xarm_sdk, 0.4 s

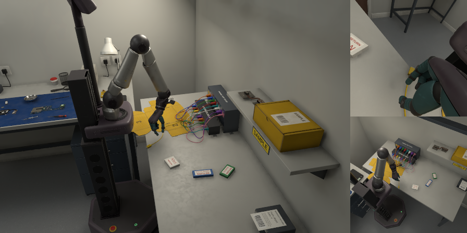R 305 -66 919, 17 -24 -96, -85 -53 -2, 14, tips 15 27 124, 15 68 125, 6 43 74, -10 40 66, -21 39 59. Base. Camera 205 -1341 1819, 13 84 -53, 98 -17 -4
arm.set_servo_cartesian([304.6, -66.4, 919.0, -178.8, -16.9, -58.5])
arm.set_gripper_position(121)
arm.move_thumb(14.6, 26.7, 124.1)
arm.move_index(15.2, 67.6, 125.5)
arm.move_middle(5.8, 43.2, 73.9)
arm.move_ring(-9.9, 40.1, 66.1)
arm.move_little(-21.2, 39.3, 59.2)
base.move(0.0, 0.0, 0.0)

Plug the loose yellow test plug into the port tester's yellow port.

arm.set_servo_cartesian([295.3, -72.5, 915.6, -180.0, -22.0, -77.9])
arm.set_gripper_position(122)
arm.move_thumb(14.8, 26.6, 124.2)
arm.move_index(14.5, 67.3, 124.7)
arm.move_middle(5.7, 43.2, 74.1)
arm.move_ring(-9.9, 40.1, 65.7)
arm.move_little(-20.9, 39.4, 59.3)
base.move(0.1, 0.0, 0.0)
